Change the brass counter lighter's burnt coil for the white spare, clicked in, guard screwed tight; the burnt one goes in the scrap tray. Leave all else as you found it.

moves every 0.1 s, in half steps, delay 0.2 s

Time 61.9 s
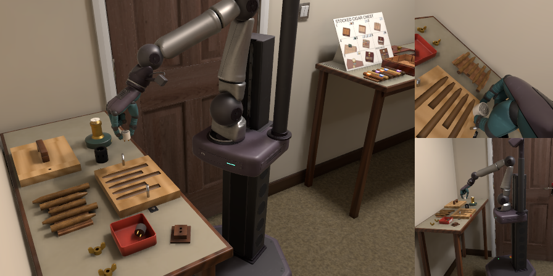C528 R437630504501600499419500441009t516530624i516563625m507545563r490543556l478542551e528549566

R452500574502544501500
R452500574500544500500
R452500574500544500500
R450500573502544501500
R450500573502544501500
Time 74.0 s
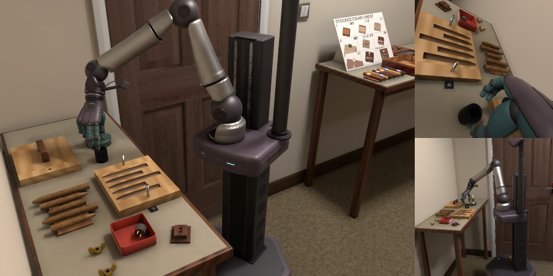C528 R408652531500600500493500400055t515512625i523581625m506582625r490540566l479539560e480556572

R503538499
R503540499
R502538501
R502532501
R502522501
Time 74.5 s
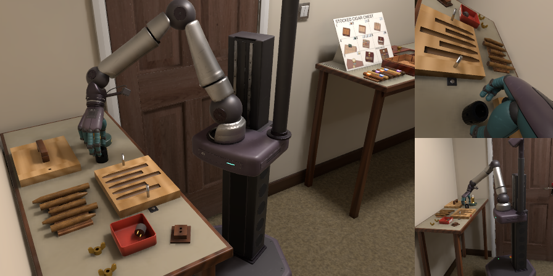C528 R408659530500600500493500400055t515512625i523581625m506582625r490540566l479539560e478557573

R503514499
hold
R503502499
hold
hold
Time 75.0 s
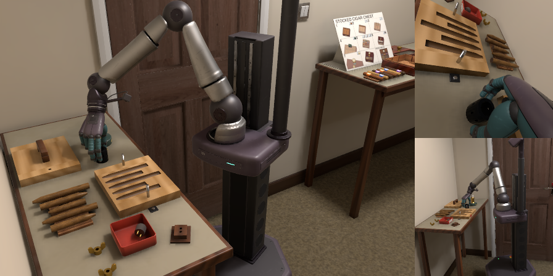C528 R408663530500600500493500400055t515512625i523581625m506582625r490540566l479539560e475559574

Rt500506500i500495500m500495500
hold
Ri500495500m500495500
Rt500504500i500495500m500495500
Rt500504500i500495500m500495500
Rt500504500i500495500m500495500
Rt500505500i500495500m500495500
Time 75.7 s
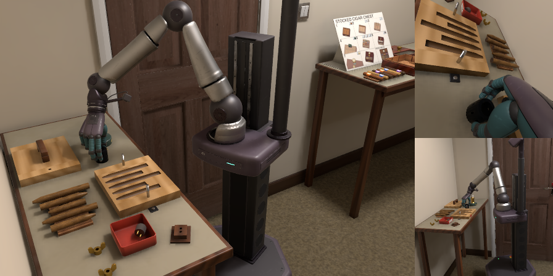C528 R408663530500600500493500400042t515518625i523575626m506575625r490540566l479539560e475559574

R500496500t500501500i500499500m501500500
R501480503500496500500t501509498i500496499m500497499r500500499l500500499
R501458503500490500500t502518496i499492498m500494498r500500497l500500497
R500434504502480501500t502523494i499489497m499490496l501500497
R498420508500470500500r500500497
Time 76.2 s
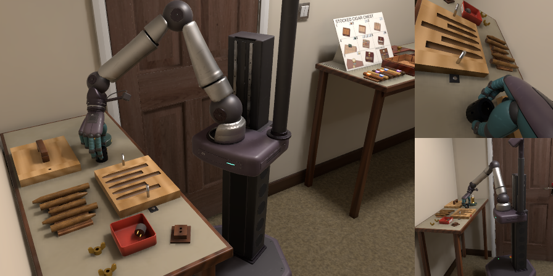C528 R408661530500600500494500400036t515521625i524572626m506572625r490540566l479539560e475559574

R499410511500460500500i499487497m500489496r500500497l501501497
R498406512500456500500m500489497
R498404512500456500500t501522494r500500497l500500498
R496408516500456500500i498488497m500490497r500500497l500500498
R491424529500456500500
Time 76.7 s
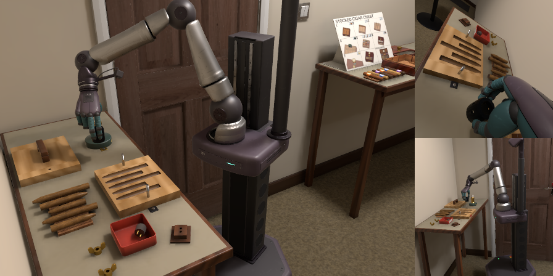C528 R407642532500600500521500402034t515522624i524571625m506571625r490540561l479540555e478557573

R486446547500454500500r500501497l500501498
R478472568501454498500
R473494585501456498500
R468508594501456498500t502522494r499501499l500501499
R470512595500458500500
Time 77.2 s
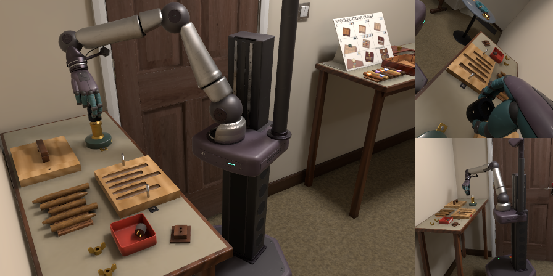C528 R404629542500600500554500416034t515522624i524571625m506571625r490541557l479540552e472560575

R475510582500464500500
R482508565502472501500r500502499
R489504537502484501500
hold
hold
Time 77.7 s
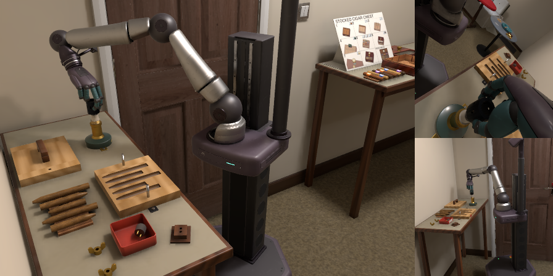C528 R397631561500600500576500435034t515522624i524571625m506571625r490543556l478541551e462570581

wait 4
R504498500
hold
hold
hold
R503506499
R503514499
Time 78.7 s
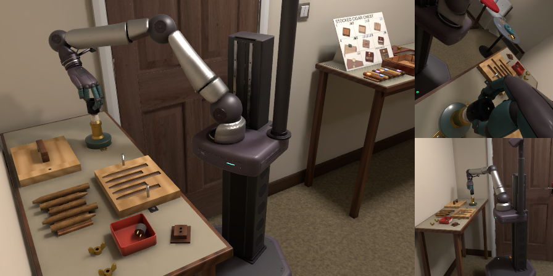C528 R397631562500600500577500436034t515522624i524571625m506571625r490543556l478541551e461571581

R503526499
R502532501
R504532502
R504528500
R503522499
